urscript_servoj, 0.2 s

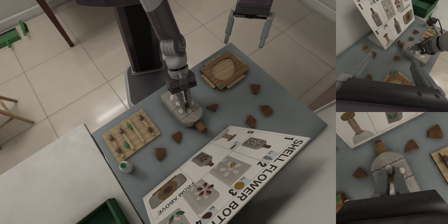R joints -41 46 51 55 81 -17 125, 510 115 66, 56 11 -82, 18 -98 -1, 17. L joints 46 0 59 103 94 49 12, 413 312 245, 72 -34 -60, -52 -84 -16, 94. Torso joints 751. Base. Camera 780 1 675, -39 6 -92, 20 98 -2
servoj([-0.7099, 0.8028, 0.8822, 0.9620, 1.4105, -0.2899, 2.1870]) # right
rq_move(209) # right
servoj([0.8007, -0.0029, 1.0260, 1.7906, 1.6449, 0.8552, 0.2063]) # left
rq_move(0) # left
set_torso([0.751])
set_base([0.000, 0.000, 0.0000])

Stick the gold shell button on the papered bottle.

servoj([-0.7111, 0.8047, 0.8773, 0.9656, 1.4147, -0.2905, 2.1836]) # right
rq_move(168) # right
set_base([0.000, 0.000, -0.0003])
